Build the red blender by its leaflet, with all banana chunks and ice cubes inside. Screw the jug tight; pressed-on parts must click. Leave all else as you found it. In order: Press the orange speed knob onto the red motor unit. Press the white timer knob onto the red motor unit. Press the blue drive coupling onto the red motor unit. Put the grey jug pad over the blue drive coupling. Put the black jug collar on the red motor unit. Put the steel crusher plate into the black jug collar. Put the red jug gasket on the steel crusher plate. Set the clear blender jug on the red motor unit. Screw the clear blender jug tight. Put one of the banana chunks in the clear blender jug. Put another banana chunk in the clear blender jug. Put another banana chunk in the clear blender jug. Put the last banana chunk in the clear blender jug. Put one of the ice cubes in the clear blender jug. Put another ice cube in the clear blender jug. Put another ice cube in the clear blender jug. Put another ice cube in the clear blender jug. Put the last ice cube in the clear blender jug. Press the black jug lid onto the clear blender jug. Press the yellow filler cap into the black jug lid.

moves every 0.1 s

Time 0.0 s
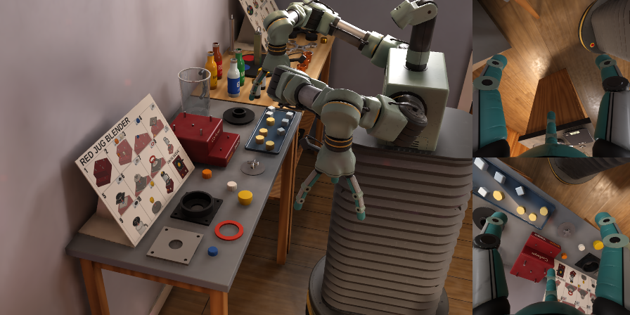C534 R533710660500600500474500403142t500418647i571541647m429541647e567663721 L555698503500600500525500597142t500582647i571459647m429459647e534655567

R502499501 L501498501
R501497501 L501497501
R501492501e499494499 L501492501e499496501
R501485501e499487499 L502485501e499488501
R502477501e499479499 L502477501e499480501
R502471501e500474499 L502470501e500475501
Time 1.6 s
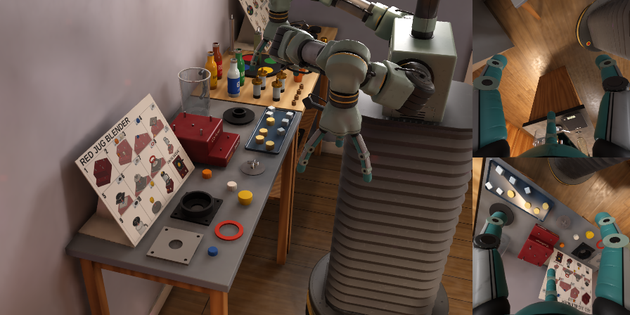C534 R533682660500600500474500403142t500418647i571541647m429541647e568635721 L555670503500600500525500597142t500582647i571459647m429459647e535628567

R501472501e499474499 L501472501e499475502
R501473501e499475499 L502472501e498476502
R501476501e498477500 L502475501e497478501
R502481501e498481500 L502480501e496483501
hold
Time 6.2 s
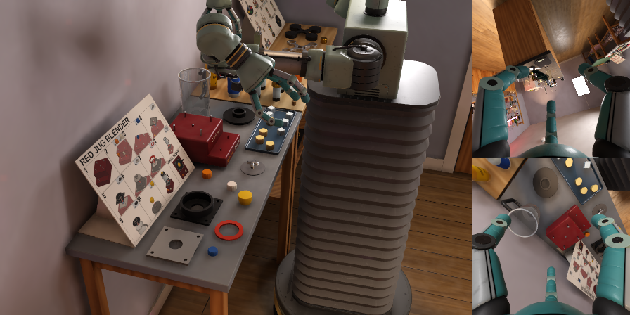C534 R485675708500600499502499400137t500424647i566538647m434538647e544624747 L532648529577560479520508598082t500555647i540477647m460477647e494652599

R484541553501491500500 L506489533493492469500t500492500i489506500m511506500
R485544550501491501500 L506490534495490470500t500491500i495503500m505503500e507538520
R486548545500492501500 L505490535497489471500t500488500i495503500m505503500e508531520
R488551540500493501500 L505490536499487473500t500488500
R491553532500494500500 L504491537502485476500t500497499i494503499m506503499
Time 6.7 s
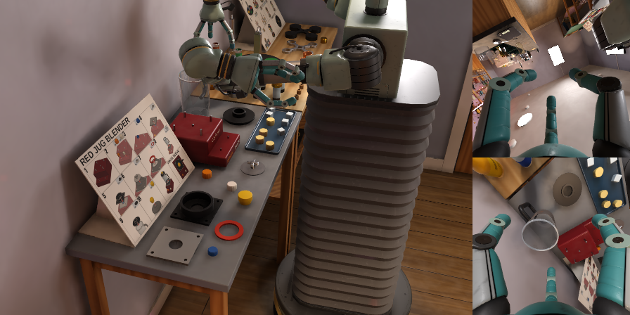C534 R478694729500600499515499401138t500423647i567539647m433539647e545636753 L534643544597519488510509599056t500539647i530483647m470483647e497668607

R494552524501495500500 L503492537504483479500t500488496i483510493m518510493
R497545514 L502494536506482483500t500496499i496502499m504502499
R499535507 L501495535507482487500t500487497i489506496m511506496
R501520502500500501500 L500497535508481491500t500502502i509495503m491495503e502496510
L499499535508480494500e502496510
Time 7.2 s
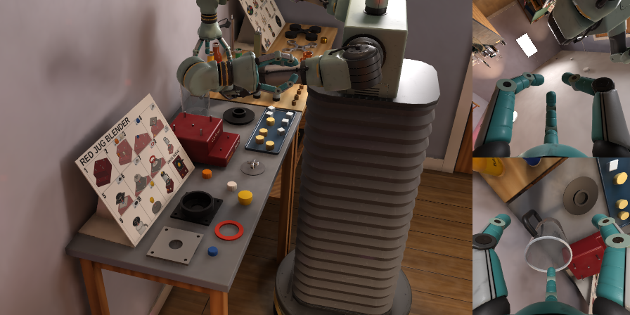C534 R476712736501600500520500402138t500423647i567539647m433539647e544646754 L534640561599495513487501599032t500527644i519489644m481489644e499672612

R502501499 L498501536508479498500e502505503
L497502535508480501500m495497501e504527490
L496504530506481504500e508558464
L496506526505484505500e515577440
L495508525503485506500e521579422
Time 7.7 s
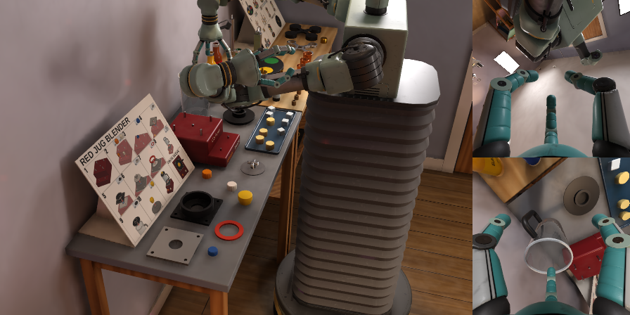C534 R476713736500600500519500402138t500423647i567539647m433539647e544647754 L531641576592493539460490591050t500533647i528484646m472484646e501685605

L494511528502484508500e526567410
L492515532501483511500e528549406
L488520536499482514500e529532402
L484525538497482517500e528514406
L480532538493482519500e526499408
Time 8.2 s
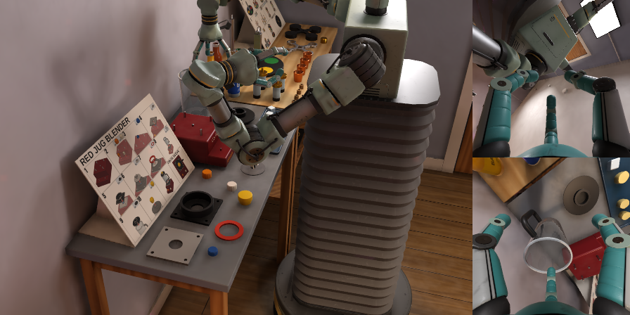C534 R476713736500600500519500402138t500423647i567539647m433539647e544647754 L526649590581507559443482580050t500533647i528484646m471483646e512705569

L477539536490483521500e523486416
L473544533487485522500e520475425
L471548530486487522500e514472443
L470550526485489521500
L470552523484491520500
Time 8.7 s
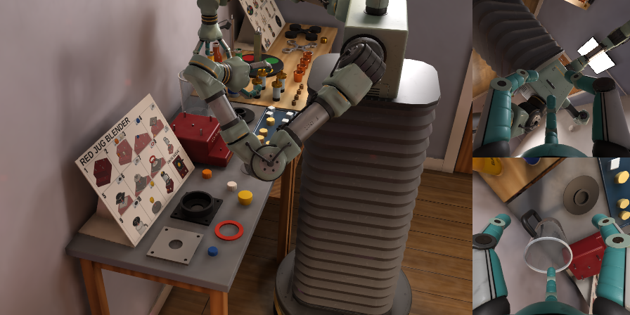C534 R476713735500600500519500402138t500423647i567539647m433539647e544647754 L514669604561540569434477572050t500533647i528484646m471483646e520697540

L469553521483493520500
L469554519483494519500
L470555517483496519500
L472555515483497518500e493495505
L473556514482498517500e491497510
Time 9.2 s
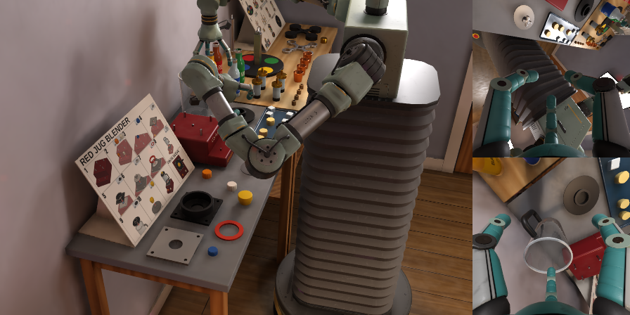C534 R476713736500600500519500402138t500423647i567539647m433539647e544647754 L500693612541569559435477573050t500533647i528484646m471483646e519692537

L474557514481499516500e490500514
L475558515480499515500e489501517
L476558515480499515500e488502521
L477558516480499515500e488504524
L477558517479500516500e486502526
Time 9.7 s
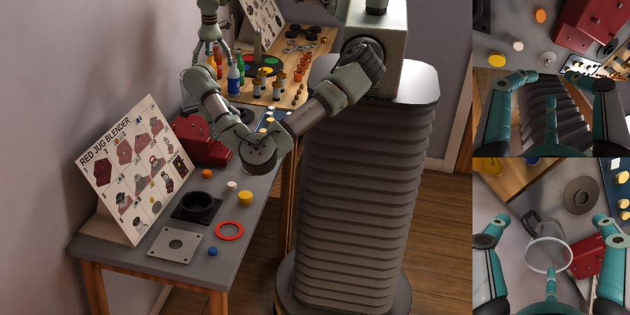C534 R476713736500600500519500402138t500423647i567539647m433539647e544647754 L489719617524590536439485578050t500533647i528484646m471483646e515693544

L478559518478499517500e484497526
L479558518478499519500e482493528
L480553517480499520500e483492528
L482546516483499519500e484493529
L486535513487500516500e487494526
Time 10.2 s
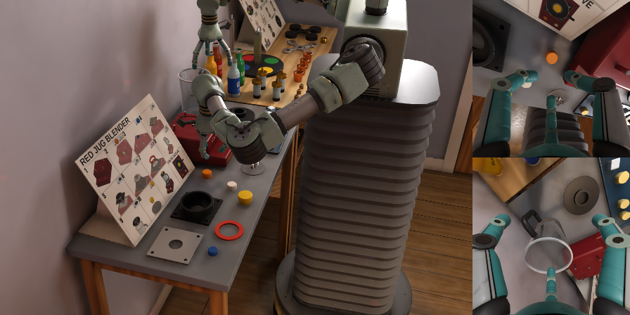C534 R476713736500600500519500402138t500423647i567539647m433539647e544647754 L478743624499600507441493580050t500533647i528484646m471483646e508691555

L490525509491500513500e490495521
L494513505495500508500e493495513
hold
hold
hold
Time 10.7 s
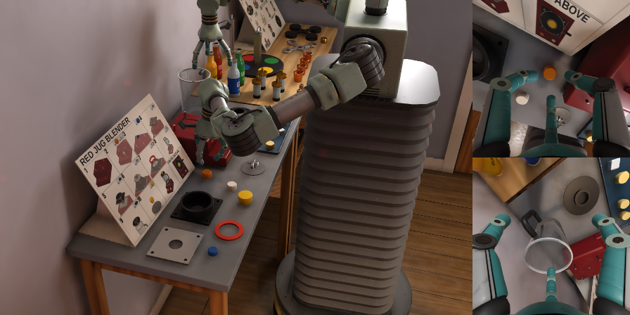C534 R476713736500600500519500402138t500423647i567539647m433539647e544647754 L475750626487599499441494581050t500533647i528484646m471483646e505689560

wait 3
R502498499 L502498499
hold
hold
R502498499
hold
hold
L502509499e500502503
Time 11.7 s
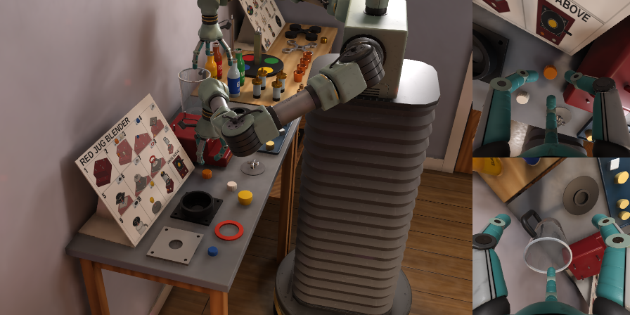C534 R476713736500600500519500402138t500423647i567539647m433539647e545647755 L475750626487599499441493581050t500533647i528484646m471483646e505689560

L502520498499500501500e501504503
L502530497e502506504
L501532498e502507505
L501529498e500504505
L501523499e499501505
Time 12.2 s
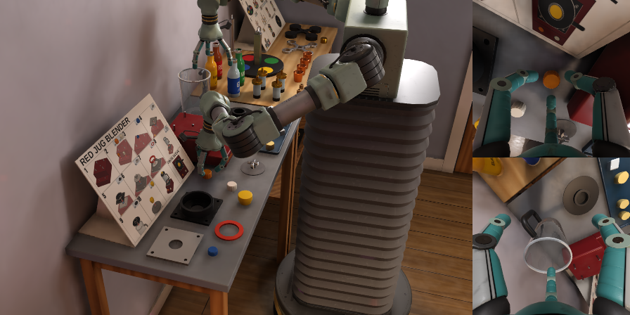C534 R476713736500600500519500402138t500423647i567539647m433539647e545647755 L475762625487599498442494581050t500533647i528484646m471483646e506691561

L501513499
hold
hold
Lt500496500i497502500m503502500
Lt500488500i490505500m510506500
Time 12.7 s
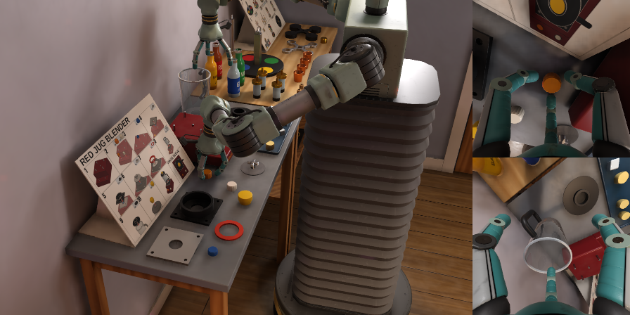C534 R476713736500600500519500402138t500423647i567539647m433539647e545647755 L475765625487599498442494581046t500531647i527485646m473484646e506690561

Lt500488500i490505500m510506500
Lt500488500i490506500m510506500
Lt500497499i497502499m503502499
Lt500490495i487508493m513507493
Lt500482489i477513485m523513485
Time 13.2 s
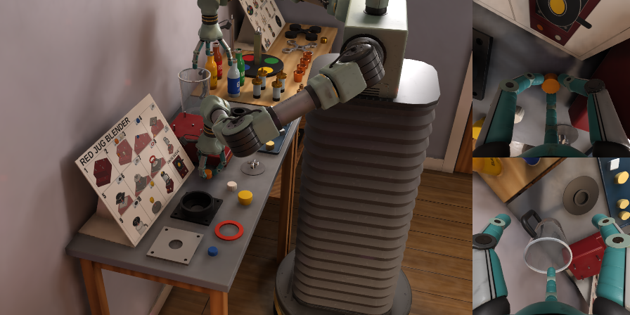C534 R476713736500600500519500402138t500423647i567539647m433539647e545647755 L475765625487599498442494581027t500520646i519489646m481489646e506690561

Lt500478488i473516482m527516482
hold
hold
L501484500m527514483
L501468501
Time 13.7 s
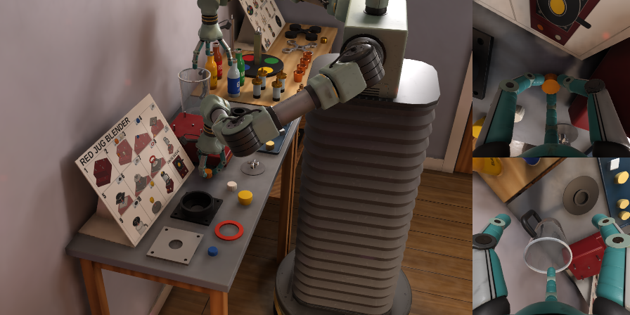C534 R476713736500600500519500402138t500423647i567539647m433539647e545647755 L476763625487599498442494581025t500519645i518489645m481490646e506690561

L503450504500502500500
L507442508500504500500
L513440517500509499500
L518443525500513499500
L523455534500518499500
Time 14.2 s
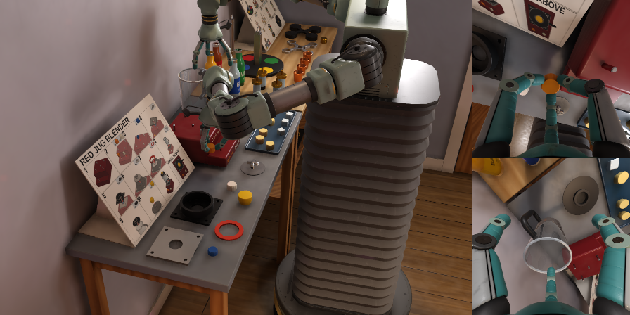C534 R476713735500600500519500402138t500423647i567539647m433539647e545647755 L479740631487599500451494587025t500519645i518489645m481489646e500677562

L526468538500521500500
L527485539500522500500
L525499536500520500500
L519512527500515500500
L512519517500509500500
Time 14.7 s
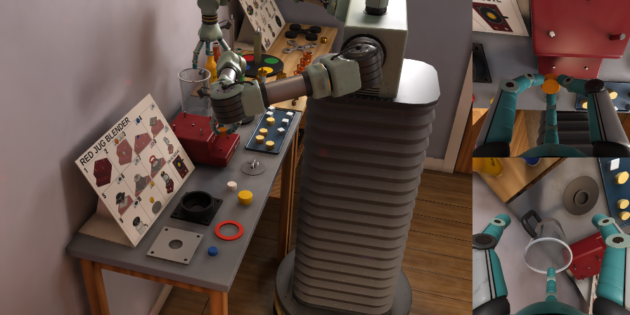C534 R476713736500600500519500402138t500423647i567539647m433539647e545647755 L489737646487599503476494597025t500519645i518489645m481489646e497673574

L506520507
L503516502
hold
L501503499
hold
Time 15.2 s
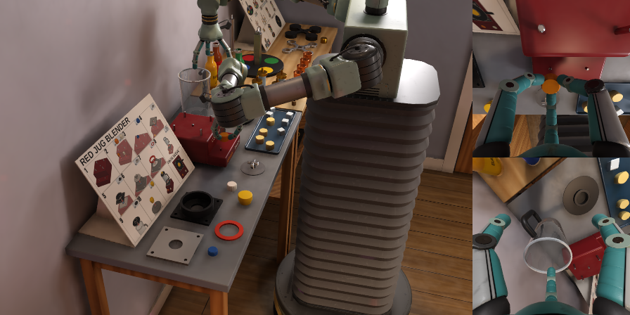C534 R476713736500600500519500402138t500423647i567539647m433539647e545647755 L490742648487599503478494597025t500519645i518489645m481489646e497677576

L501499499
hold
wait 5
L497505499
L494511500i473514483
L492518500
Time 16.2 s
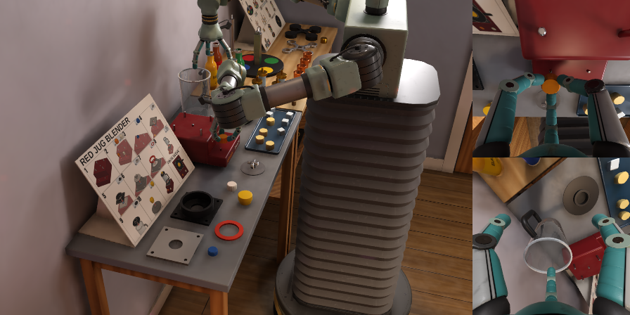C534 R476713736500600500519500402138t500423647i567539647m433539647e545647755 L488745648487599503478494597025t500519645i518489645m481489646e498678576

L493519500
L496517500
L499514499
L501510500
L501508499
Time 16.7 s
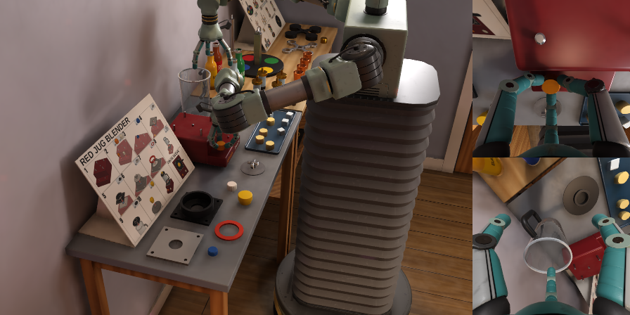C534 R476713736500600500519500402138t500423647i567539647m433539647e545647755 L487752648487599503478494597025t500519645i518489645m481489646e499682576

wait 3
L501499499
hold
hold
L501502499
L501505499
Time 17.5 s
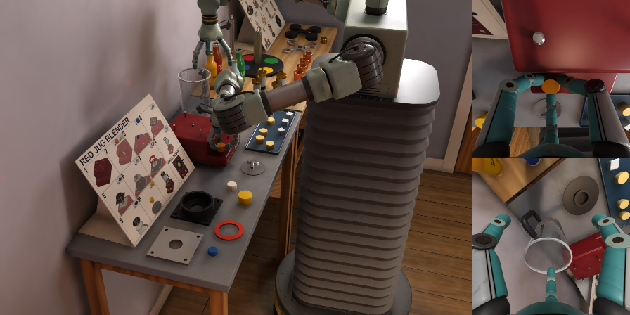C534 R476713736500600500519500402138t500423647i567539647m433539647e545647755 L487753648487599503478494597025t500519645i518489645m481489646e499683577

L501508499
L501508499
L501506499
hold
hold
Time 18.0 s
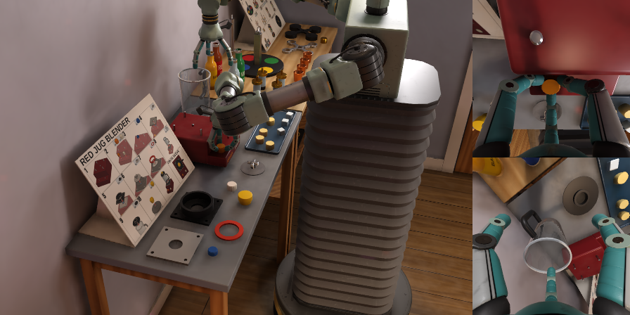C534 R477713736500600500519500402138t500423647i567539647m433539647e545647754 L487754648487599504478494597025t500519645i518489645m481490645e500684577

R500499499
Lt500480490i474516483m527513484
Lt500485493i480512488m521510489
L501503498t500495498i492504497m508504497
L501500498t500501500i500499500m499500500
Lt500502500i501499500m499499500
Lt500503500i502498500m498499500
Lt500503500i503498500m498498500
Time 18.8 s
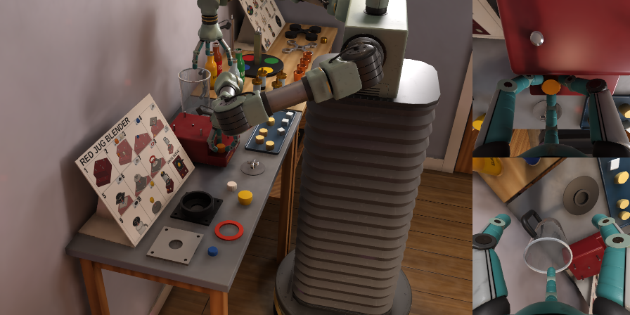C534 R476713736500600500519500402138t500423647i567539647m433539647e544647754 L487754648487599503478494597031t500522646i520488646m479488645e500684577

Lm498498500
hold
L502496499t500503500
L501484500i502500501m499499501
L502471497t500506501i505498501m496498501e496487497
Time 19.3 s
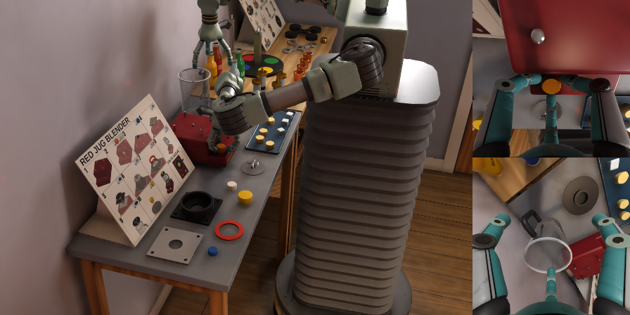C534 R476713736500600500519500402138t500423647i567539647m433539647e545647755 L487754648487599503478494597037t500526646i523486646m477487646e499683577

L504464483t500506501i506497501m495497501
L509467466
L512477449t500503500m497498500
L514486441m498499500
L515495437
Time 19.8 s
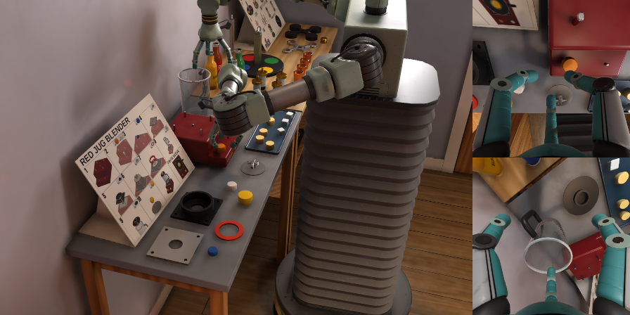C534 R476713736500600500519500402138t500423647i567539647m433539647e545647755 L490742634487599504478494597050t500533647i528483647m472484646e500676562

L515501437
L515506442
L513511449
L510514462
L507517475
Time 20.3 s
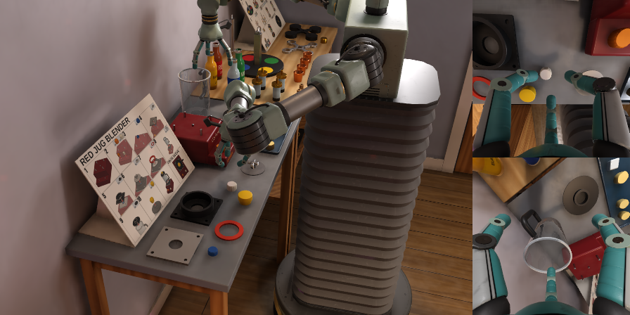C534 R476713735500600500519500402138t500423647i567539647m433539647e545647754 L495745611487599504478494597050t500533646i528483647m471483647e510675540

L504516487
L502513495
L501507499
L501502500501500500500
hold
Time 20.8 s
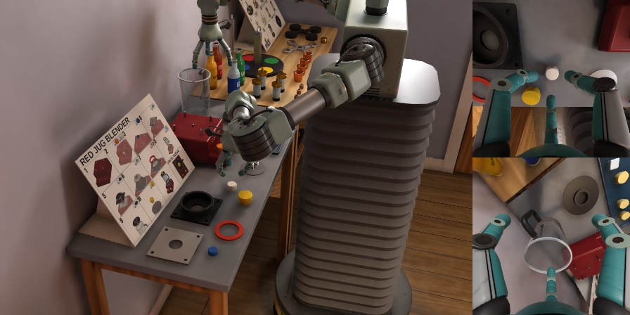C534 R476713735500600500519500402138t500423647i567539647m433539647e544647754 L496750608487599504478494597050t500533646i528483647m471483647e512678537

hold
L501499500
L501501500
L501510501
L502520501499500500500
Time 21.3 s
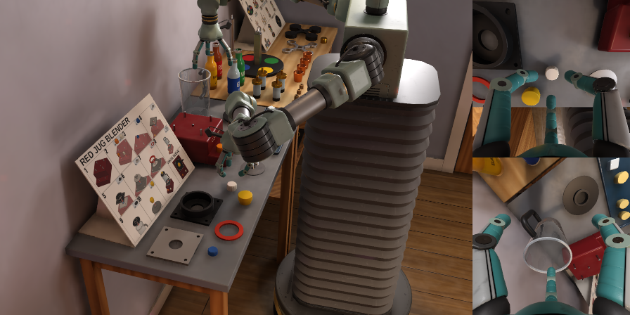C534 R476713735500600500519500402138t500423647i567539647m433539647e545647754 L496751608487599504478493597050t500533646i528483647m471483647e513678537

L503529501
L503532500
L502529500
L502523500
L501513500
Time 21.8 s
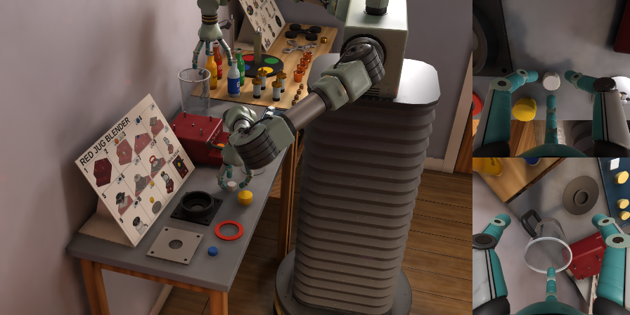C534 R476713735500600500519500402138t500423647i567539647m433539647e545647754 L496763608488599504478494597050t500533646i528483647m471483647e514685539

hold
hold
L501499500t500496500i496502500m503502500
Lt500488500i489506500m510506500
Lt500488500i489506500m510506500
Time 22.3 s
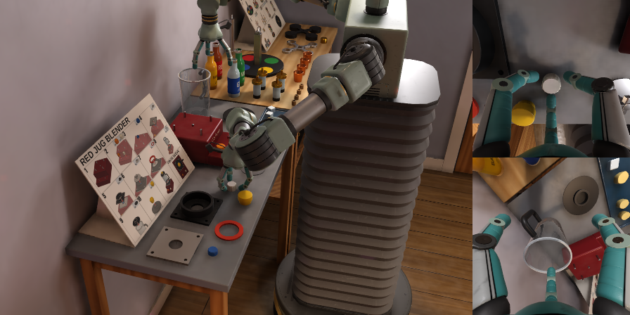C534 R476713735500600500519500402138t500423647i567539647m433539647e545647754 L496765608488599504478494597042t500528647i525485647m474485647e514686539

Lt500488500i489507500m510506500
Lt500498499i496503498m503502499
Lt500490495i486508492m513508493
Lt500482490i476514484m524514485
Lt500477488i472516481m528516481
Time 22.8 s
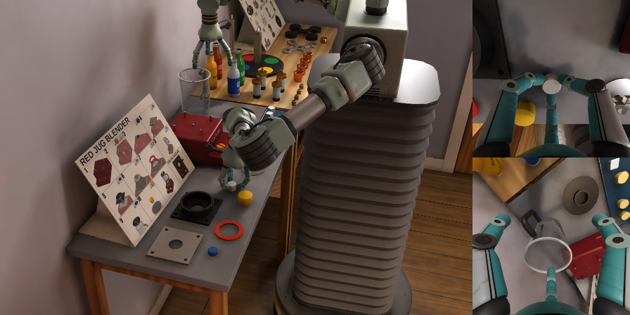C534 R476713735500600500519500402138t500423647i567539647m433539647e545647754 L496765608488599504478494597026t500521646i518490646m481489646e514686539

Li473515482
Lt500479489
Lm527515483
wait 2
L501485501
L501470504
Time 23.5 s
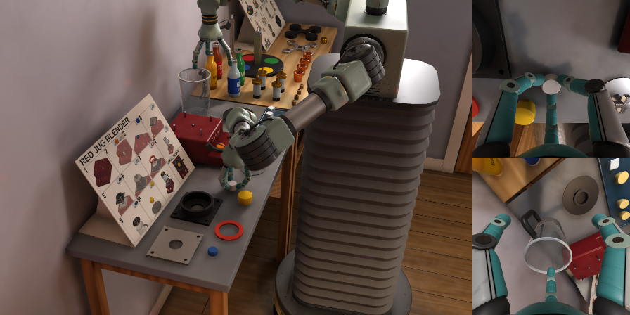C534 R476713735500600500519500402138t500423647i567539647m433539647e545647754 L496763608488599504478494597025t500520646i517490646m481490646e514686539

L501456515
L501452528
L501454542
L500459551
L501466556
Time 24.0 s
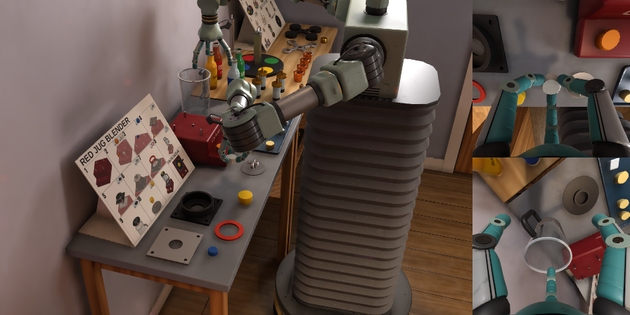C534 R476713735500600500519500402138t500423647i567539647m433539647e544647754 L496745622487599504478494597025t500520645i517490646m481490646e506678548

L501471559500501500500
L501475560
L501478562i474515483m528514482
L501483563
L501488563
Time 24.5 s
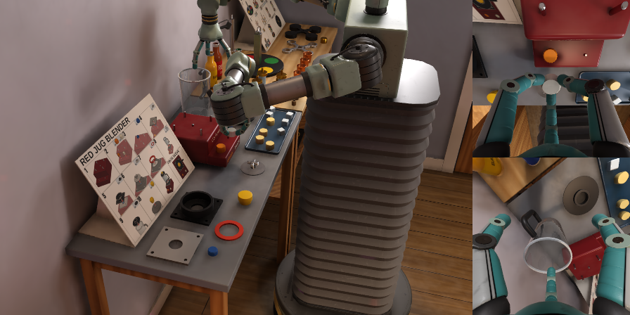C534 R476713736500600500519500402138t500423647i567539647m433539647e545647755 L496736648488599504479494598025t500520645i518490646m481489646e497674574

L501495560
L501502554
L501511539
L501518523
L501519509
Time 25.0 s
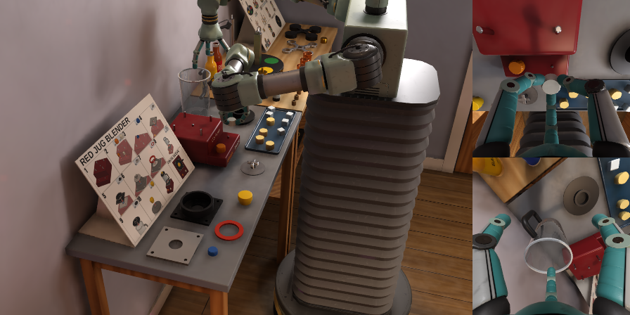C534 R476713736500600500519500402138t500423647i567539647m433539647e545647755 L496740667488599503479494598025t500520645i518490646m481489646e497675595

L501515501
hold
hold
hold
L501499499
hold
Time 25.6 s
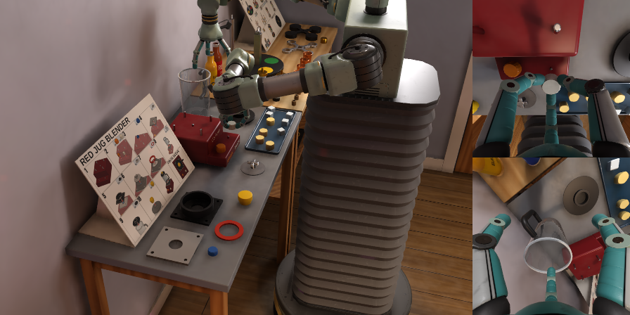C534 R476713736500600500519500402138t500423647i567539647m433539647e545647755 L496743667487599504479494598025t500520645i518490646m481489646e498678595

L500500499
L497505500
L494511501
L493516501
L493518500
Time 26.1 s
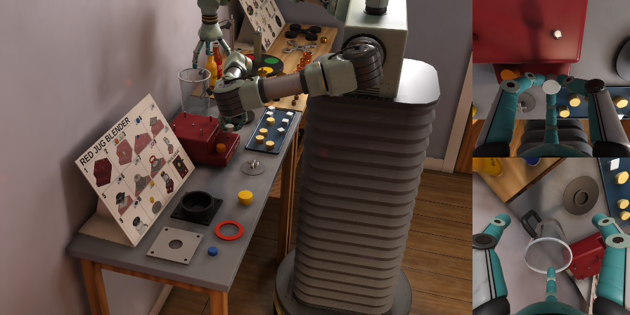C534 R476713736500600500519500402138t500423647i567539647m433539647e545647755 L494747668488599504479494598025t500520645i518490646m481489646e498680596

L496517500
L498514499i473514483m527515482
L500510499
L500507499e501502502
L501504499e500499502
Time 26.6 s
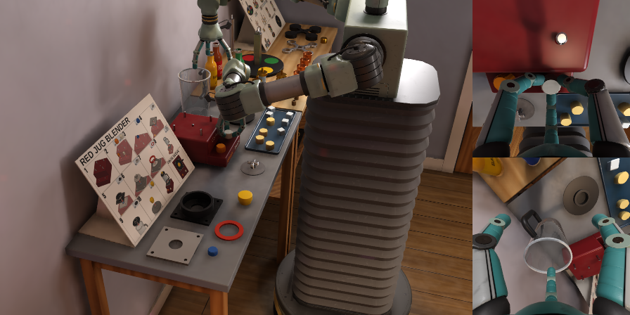C534 R476713736500600500519500402138t500423647i567539647m433539647e545647755 L493753668488599504479494598025t500520645i517490646m481489646e499683596

hold
hold
hold
L501502499
L501505499
L501508499
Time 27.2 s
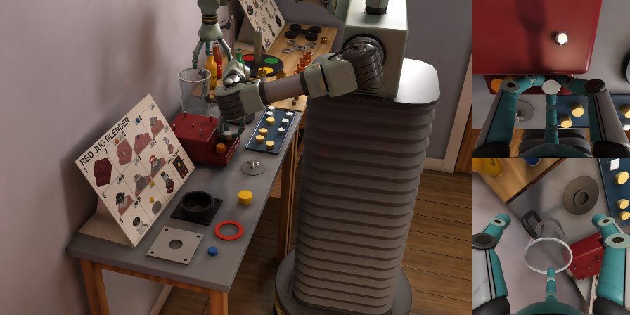C534 R476713736500600500519500402138t500423647i567539647m433539647e545647755 L493754668487599504479494598025t500520645i517490646m481489646e499683596

L501508499
hold
hold
L501505499
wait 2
L501503498t500485493i479511489m521511489
L501501498t500495498i492504497m508504497
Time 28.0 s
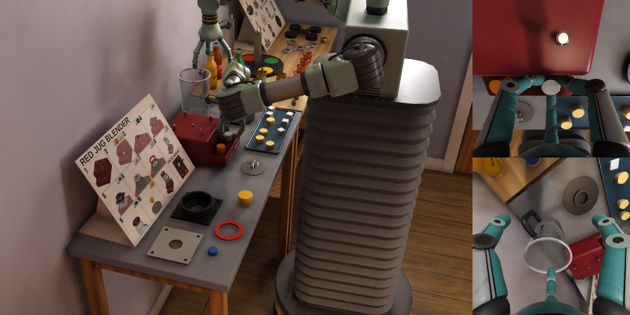C534 R476713736500600500519500402138t500423647i567539647m433539647e544647754 L493754668487599504479493598026t500520645i518489646m481489645e500684597

L501500499t500501500i501500500m499500500
Lt500502500i502499500m499499500
Lt500503500i502499500m498499500
Lt500503500i503499500m498499500
Lt500503500i502499500m498499500
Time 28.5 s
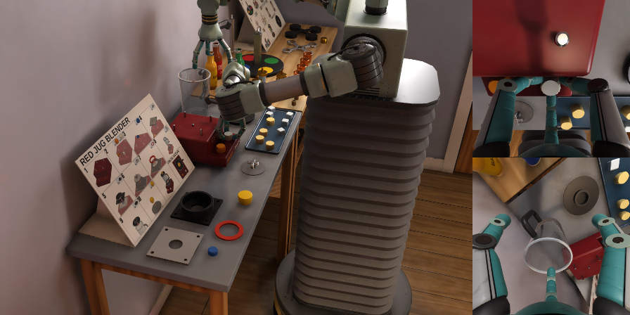C534 R476713736500600500519500402138t500423647i567539647m433539647e545647754 L493755668488599504479494598033t500524646i521488646m479488645e500684597

L501496498t500504500i504498500m496498500
L501483498t500505501i504497500m494496501
L501468496t500505501i504497500m494497501
L499455484m498499501
L498451468500500499500t500502500
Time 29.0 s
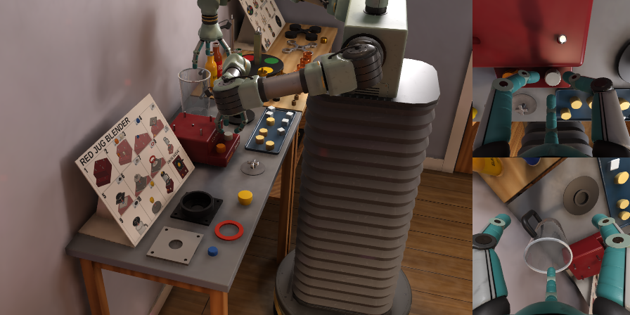C534 R476713736500600500519500402138t500423647i567539647m433539647e545647755 L493745666487599504479493598045t500530646i526485646m473484646e498679595

L497457450
L497466440499500498500t500501500
L496476433499500498500
L496481432499500497500e506487437
L496485431e511489434
